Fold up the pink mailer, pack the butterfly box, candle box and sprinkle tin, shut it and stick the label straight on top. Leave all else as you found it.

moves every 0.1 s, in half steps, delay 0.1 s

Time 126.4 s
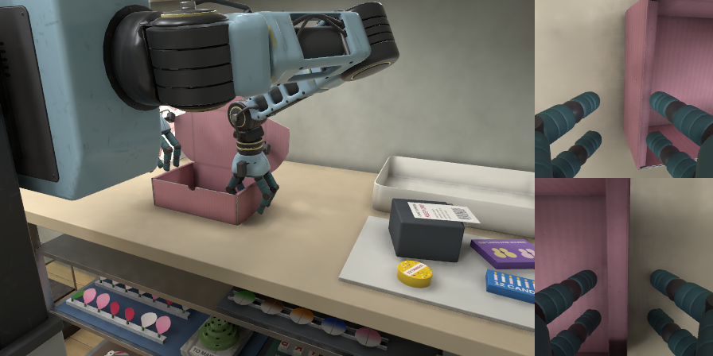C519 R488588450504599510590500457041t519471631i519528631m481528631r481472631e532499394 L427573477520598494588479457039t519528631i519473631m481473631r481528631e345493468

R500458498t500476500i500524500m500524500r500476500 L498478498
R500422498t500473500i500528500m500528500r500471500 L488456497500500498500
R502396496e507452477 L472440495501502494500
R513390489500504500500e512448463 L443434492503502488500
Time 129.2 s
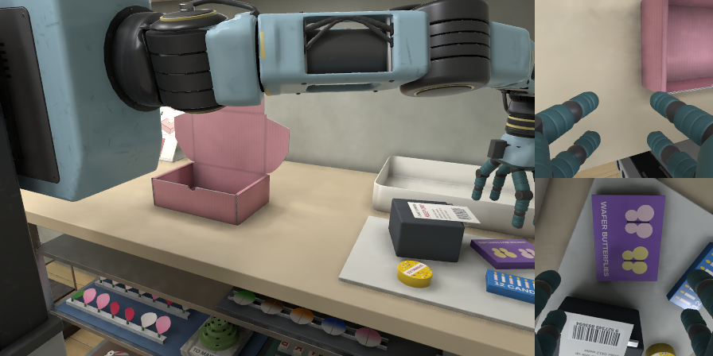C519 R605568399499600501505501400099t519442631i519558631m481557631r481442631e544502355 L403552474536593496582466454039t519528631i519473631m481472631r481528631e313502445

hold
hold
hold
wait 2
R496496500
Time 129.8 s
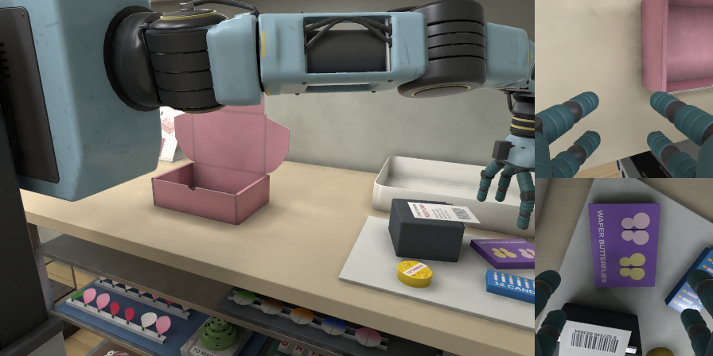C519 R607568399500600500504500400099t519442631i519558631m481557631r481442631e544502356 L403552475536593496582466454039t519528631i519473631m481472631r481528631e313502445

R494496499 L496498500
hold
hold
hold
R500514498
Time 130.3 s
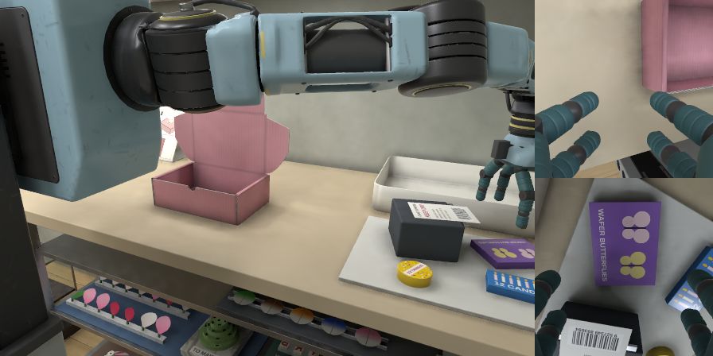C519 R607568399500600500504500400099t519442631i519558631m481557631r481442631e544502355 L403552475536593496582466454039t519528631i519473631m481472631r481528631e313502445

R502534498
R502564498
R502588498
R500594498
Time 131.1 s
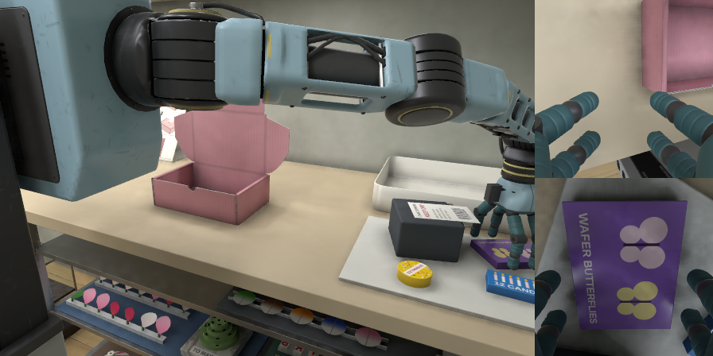C519 R608588399499600500504500400099t519442631i519558631m481557631r481442631e544511363 L403552475536593496582466454039t519528631i519473631m481472631r481528631e313502445

hold
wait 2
Rt500504500i500495500m500496500r500505500
hold
Rt500504500i500495500m500496500r500505500
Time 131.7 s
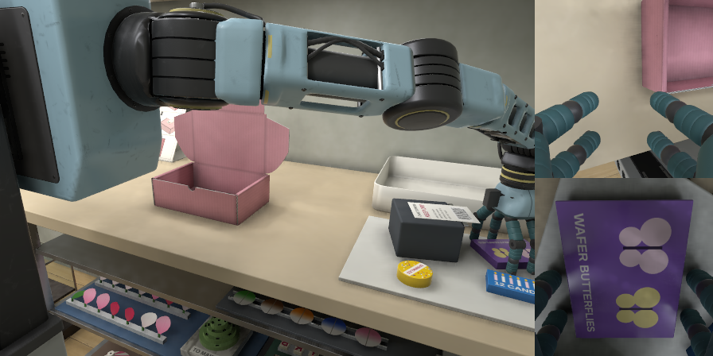C519 R608590399500600500504500400095t519444631i519556631m481556631r481444631e543512364 L403552475536593496582466454039t519528631i519473631m481472631r481528631e313502445

Rt500504500i500495500m500496500r500505500
Rt500504500i500495500m500496500r500505500
Rt500504500i500495500m500496500r500505500
Rt500504500i500495500m500496500r500505500
Rt500504500i500499500m500496500r500505500
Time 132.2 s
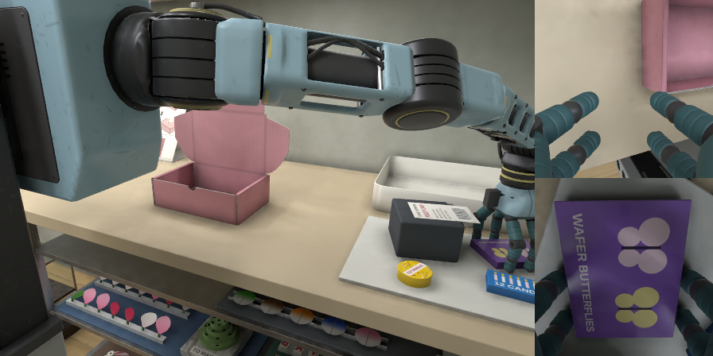C519 R608590398500600500504500400082t519451631i519549631m481550631r481451631e543512364 L403552475536593496582466454039t519528631i519473631m481472631r481528631e313502445

Rt500499500m500501500r500499500
Rt500502500i500493500m500495500r500505500
Rt500506501i500487501m500489501r500511501
Rr500512501
R498494500i500489501
R498486498t500506500
R509468495
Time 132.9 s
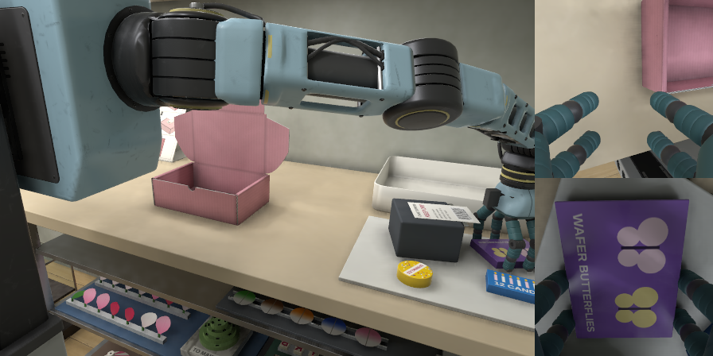C519 R608590399500600500504500400079t519452632i519547631m481548631r481452631e543512364 L403552475536593496582466454039t519528631i519473631m481472631r481528631e313502445

R525444489
R532416487
R523392490
R496386500498502500500
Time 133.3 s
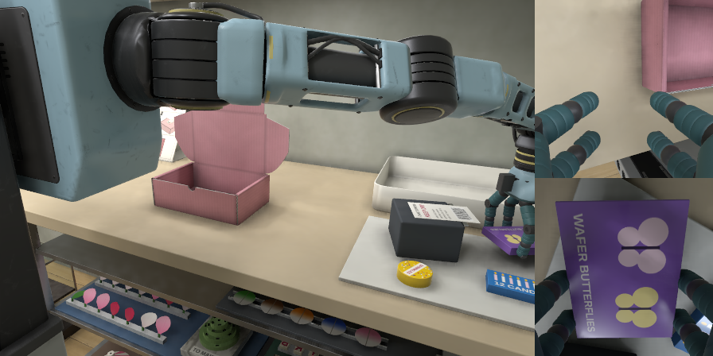C519 R612580397500600501504501400079t519452631i519547631m481548632r481453631e543511367 L403552475536593496582466454039t519528631i519473631m481472631r481528631e313502445

R463400510498504500500e508428424
R423428524500506500500e505440396
R387462536500510500500e500466393
R364486548500512500500e496490411
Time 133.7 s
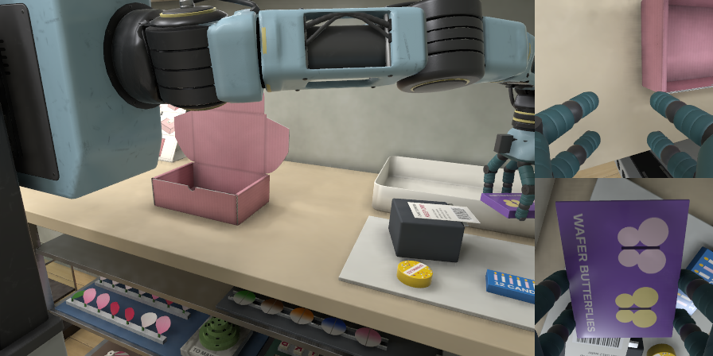C519 R606564400500600500501500400079t519452631i519547631m481548632r481453631e544500357 L403552474536593496582466454039t519528631i519473631m481472631r481528631e313501445

R351496554500512500500e493502431
R347498556502512502500e495506453
R347500556502512502500e495502471
R347500554502512502500e499500490
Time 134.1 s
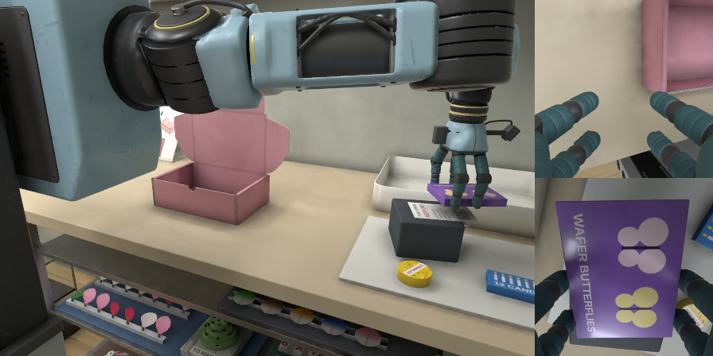C519 R585564407501600500495500400079t519452631i519547631m481548632r481453631e543500343 L403552475536593496582466454039t519528631i519473631m481472631r481528631e313502445

R347500554500512502500
R347500554500512504500
R349500554500512504500
R349500556502512504500
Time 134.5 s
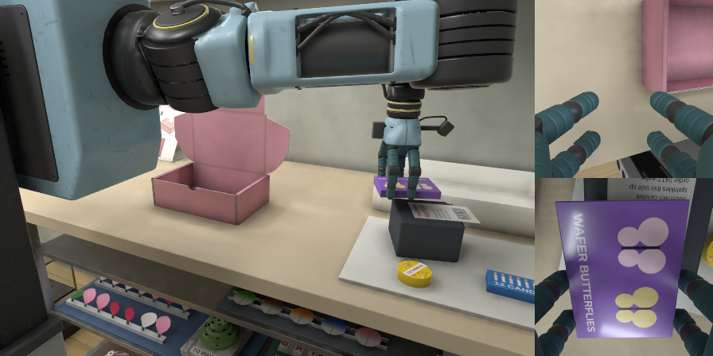C519 R557563418502600500487500401079t519452631i519547631m481548632r481453631e543499342 L403552475536593496582466454039t519528631i519473631m481472631r481528631e313502445

R347500554502512502500e502472559
R347500554502512502500e500470570
R349500554500512502500e497468586
R353500558500512504500e491470600
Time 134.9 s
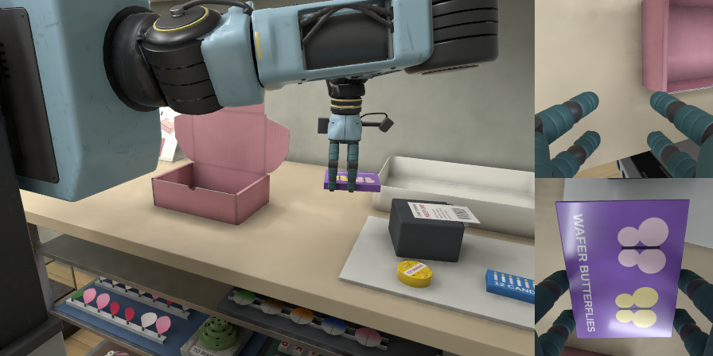C519 R532563427502600500480501402079t519453631i519547631m481548632r481453631e544495351 L403552475536593496582466454039t519528631i519473631m481472631r481528631e313502445

R354502563500512504500e482468613
R358502567502512504500e471470620
R360502569502512502500
R359500571502512502500
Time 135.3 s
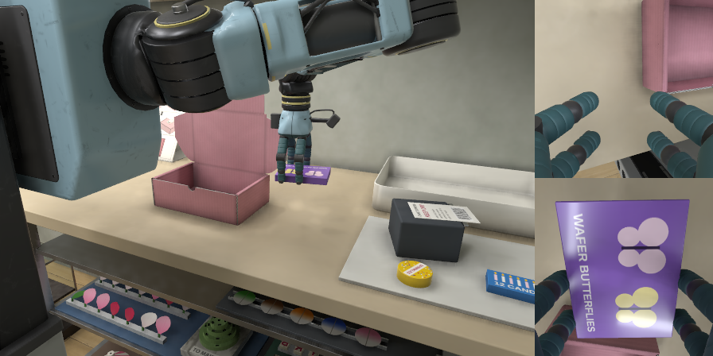C519 R509563438501600500473500404079t519453631i519547631m481548632r481453631e541490369 L403552475536593496582466454039t519528631i519473631m481472631r481528631e313502445

R361500571500512502500
R361500571502512504500
R361502571502512504500
R361502571502512504500e408498609
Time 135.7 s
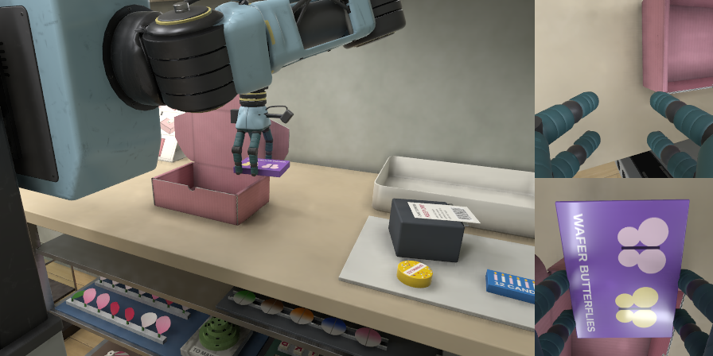C519 R489563449502600500467500405079t519453631i519547631m481548632r481453631e532487390 L403552475536593496582466454039t519528631i519473631m481472631r481528631e313502445

R363502572502512502500e398502602
R364500570502512502500
R364500570502512502500
R377500561502512502500
